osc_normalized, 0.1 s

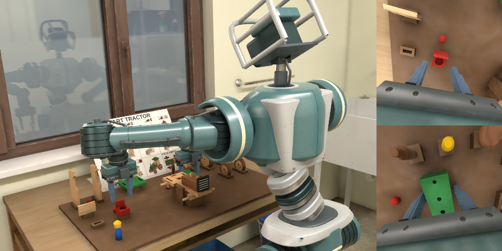R 513 3 32, 0 0 -100, 3 -100 0, 67. L 407 364 93, 0 0 -100, 1 -100 0, 53. Base. Camera -710 852 640, 79 -55 -25, -58 -81 -4

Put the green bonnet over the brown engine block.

[0.000, 0.000, 0.003, 0.000, 0.000, 0.000, 0.31, 0.000, 0.000, 0.000, 0.000, 0.000, 0.000, 0.04, 0.000, 0.000, 0.000]
